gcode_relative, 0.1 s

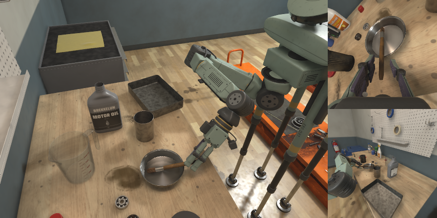R 687 204 61, 69 16 -71, -31 -82 -48, 40. Camera 917 616 674, -23 -73 -64, -95 30 0

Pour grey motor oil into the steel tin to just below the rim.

G91 G1 X-3.1 Y-0.8 Z6.2
